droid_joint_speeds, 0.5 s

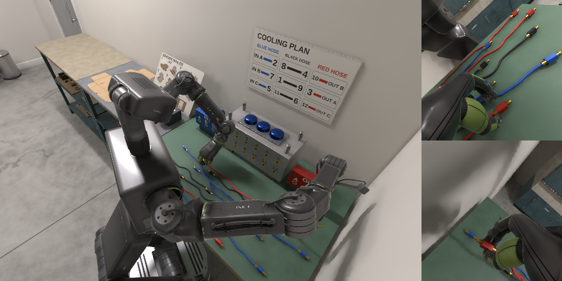R joints 107 32 -124 62 -71 109 -4, 515 -347 152, 9 -4 -100, -88 -46 -6, 10, tips 16 36 124, 24 62 125, 6 60 125, -10 43 56, -22 42 51. L joints 100 34 -124 104 -56 76 65, 335 169 36, 4 8 -100, 99 15 5, 30, tips 15 -24 124, 24 -69 125, 7 -69 125, -10 -40 67, -22 -39 60. Torso joints 445. Base. Camera -1 -513 922, 33 63 -70, 90 -45 2

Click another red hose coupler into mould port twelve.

[0.00, 0.00, 0.00, -0.01, 0.00, 0.00, 0.00, 1.00, 0.000, 0.000, 0.000, 0.000, 0.000, 0.000, 0.000, 0.000, 0.000, 0.000, 0.000, 0.000, 0.000, 0.000, 0.000, -0.10, -0.02, -0.03, -0.06, -0.06, -0.06, -0.05, 0.69, 0.000, 0.000, 0.000, 0.000, 0.000, 0.000, 0.000, 0.000, 0.000, 0.000, 0.000, 0.000, 0.000, 0.000, 0.000, 0.000, 0.000, 0.000, 0.000]
